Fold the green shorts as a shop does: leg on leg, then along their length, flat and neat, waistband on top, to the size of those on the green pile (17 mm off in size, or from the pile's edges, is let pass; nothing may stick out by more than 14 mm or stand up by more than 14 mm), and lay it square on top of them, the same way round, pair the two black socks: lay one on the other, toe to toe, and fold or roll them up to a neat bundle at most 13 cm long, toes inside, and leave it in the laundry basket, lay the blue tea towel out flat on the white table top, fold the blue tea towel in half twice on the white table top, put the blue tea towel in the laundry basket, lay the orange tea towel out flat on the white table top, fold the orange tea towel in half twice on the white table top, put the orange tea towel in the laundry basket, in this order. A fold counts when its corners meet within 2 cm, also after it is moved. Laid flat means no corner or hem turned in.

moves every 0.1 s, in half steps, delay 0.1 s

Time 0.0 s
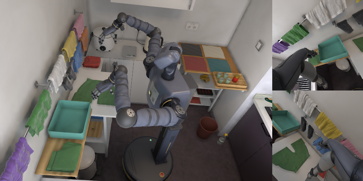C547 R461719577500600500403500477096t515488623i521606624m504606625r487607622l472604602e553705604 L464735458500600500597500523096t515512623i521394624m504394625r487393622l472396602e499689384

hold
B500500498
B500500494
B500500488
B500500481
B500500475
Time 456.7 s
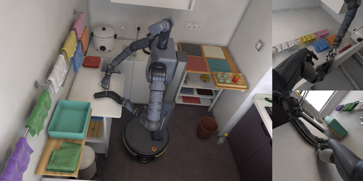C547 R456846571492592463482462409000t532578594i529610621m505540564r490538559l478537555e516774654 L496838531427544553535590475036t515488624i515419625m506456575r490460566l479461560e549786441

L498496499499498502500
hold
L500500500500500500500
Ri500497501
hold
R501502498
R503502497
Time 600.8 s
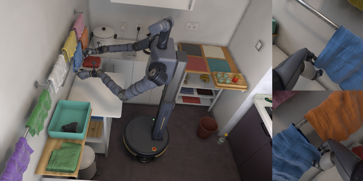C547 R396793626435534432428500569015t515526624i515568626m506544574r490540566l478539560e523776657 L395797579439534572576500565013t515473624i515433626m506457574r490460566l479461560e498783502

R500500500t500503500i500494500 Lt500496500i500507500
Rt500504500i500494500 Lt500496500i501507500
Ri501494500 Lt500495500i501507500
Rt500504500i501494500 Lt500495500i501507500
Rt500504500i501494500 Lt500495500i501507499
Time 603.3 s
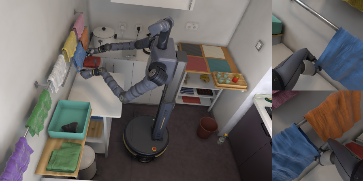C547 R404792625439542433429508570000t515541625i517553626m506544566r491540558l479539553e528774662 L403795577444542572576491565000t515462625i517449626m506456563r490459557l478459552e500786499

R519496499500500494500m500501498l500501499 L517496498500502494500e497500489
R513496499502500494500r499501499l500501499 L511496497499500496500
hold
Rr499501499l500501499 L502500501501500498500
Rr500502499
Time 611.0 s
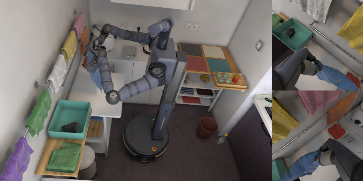C547 R429749589477568430450553568000t515541625i517553626m506545563r490543556l478542551e498747657 L428749540482569571555448565000t515462625i517449626m506455563r490457556l478458551e479737456

R466504497 L464504496e496492505
R473502499 L473502499
R487500501 L488500499
hold
hold
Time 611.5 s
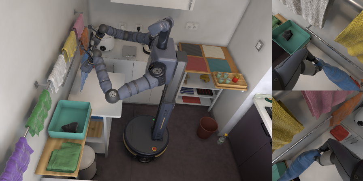C547 R422750588477568430450553568000t515541625i517553626m506545563r490543556l478542551e494746653 L420750539482569571555448565000t515462625i517449626m506455563r490457556l478458551e479736457

hold
R500500500 L500500500
hold
hold
hold
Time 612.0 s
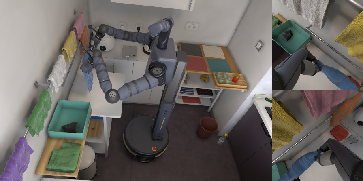C547 R422750588477568430450553568000t515541625i517553626m506545563r490543556l478542551e494746653 L420750539482569571555448565000t515462625i517449626m506455563r490457556l478458551e479736457

hold
hold
hold
hold
hold
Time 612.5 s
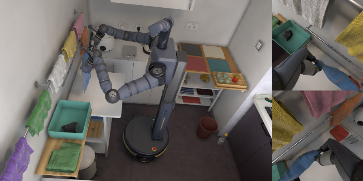C547 R422750588477568430450553568000t515541625i517553626m506545563r490543556l478542551e494746653 L420750539482569571555448565000t515462625i517449626m506455563r490457556l478458551e479736457

hold
hold
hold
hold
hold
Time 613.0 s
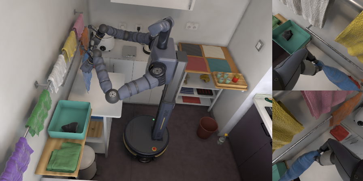C547 R422750588477568430450553568000t515541625i517553626m506545563r490543556l478542551e494746653 L420750539482569571555448565000t515462625i517449626m506455563r490457556l478458551e479736457

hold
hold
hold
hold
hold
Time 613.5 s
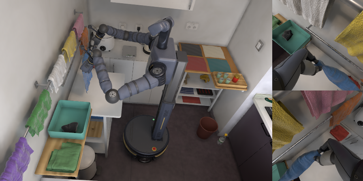C547 R422750588477568430450553568000t515541625i517553626m506545563r490543556l478542551e494746653 L420750539482569571555448565000t515462625i517449626m506455563r490457556l478458551e479736457

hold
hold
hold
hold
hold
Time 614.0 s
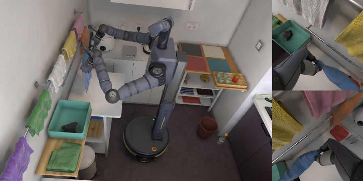C547 R422750588477568430450553568000t515541625i517553626m506545563r490543556l478542551e494746653 L420750539482569571555448565000t515462625i517449626m506455563r490457556l478458551e479736457

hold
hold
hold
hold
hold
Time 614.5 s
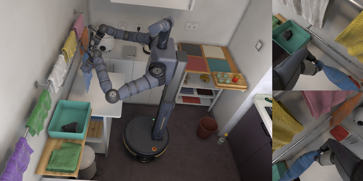C547 R422750588477568430450553568000t515541625i517553626m506545563r490543556l478542551e494746653 L420750539482569571555448565000t515462625i517449626m506455563r490457556l478458551e479736457

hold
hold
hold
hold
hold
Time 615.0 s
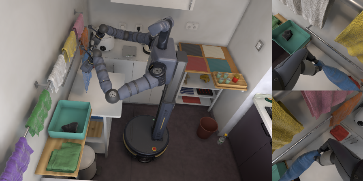C547 R422750588477568430450553568000t515541625i517553626m506545563r490543556l478542551e494746653 L420750539482569571555448565000t515462625i517449626m506455563r490457556l478458551e479736457

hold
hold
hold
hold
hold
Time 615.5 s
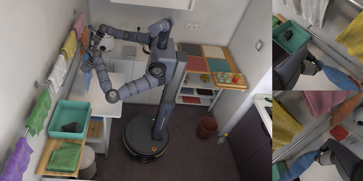C547 R422750588477568430450553568000t515541625i517553626m506545563r490543556l478542551e494746653 L420750539482569571555448565000t515462625i517449626m506455563r490457556l478458551e479736457

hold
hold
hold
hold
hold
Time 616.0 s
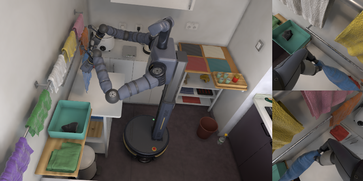C547 R422750588477568430450553568000t515541625i517553626m506545563r490543556l478542551e494746653 L420750539482569571555448565000t515462625i517449626m506455563r490457556l478458551e479736457

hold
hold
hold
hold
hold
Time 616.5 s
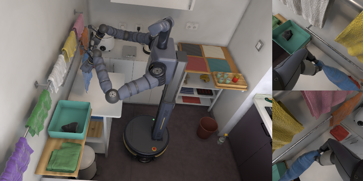C547 R422750588477568430450553568000t515541625i517553626m506545563r490543556l478542551e494746653 L420750539482569571555448565000t515462625i517449626m506455563r490457556l478458551e479736457

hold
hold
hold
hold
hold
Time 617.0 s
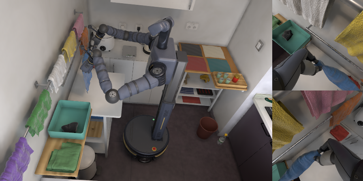C547 R422750588477568430450553568000t515541625i517553626m506545563r490543556l478542551e494746653 L420750539482569571555448565000t515462625i517449626m506455563r490457556l478458551e479736457

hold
R492506500 L494506500
R484514500 L484514500
R475524499502500501500 L475526499501500498500
R469532498 L471534500
R475538499 L475538501
R484542500e502510499 L483542502
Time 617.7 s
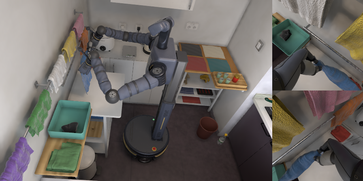C547 R418754588477568431450552569000t515541625i517553626m506545563r490543556l478542551e494747651 L416754539483569571555447565000t515462625i517449626m506455563r490457556l478458551e478738458

R491546502 L492546500
R498546501500500500500 L496548499
R502546501 L502548499
R508546500 L509544498
R521542498 L521540500e512516487
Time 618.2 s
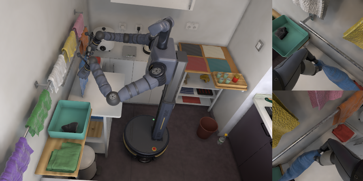C547 R415767588477568431450553568000t515541625i517553626m506545563r490543556l478542551e496752651 L413767539483569571555447565000t515462625i517449626m506455563r490457556l478458551e480745459

R534538497 L534538499
R538536498 L538534498
R537534500 L538536498
R536534497 L536534497
R535534499 L536536497
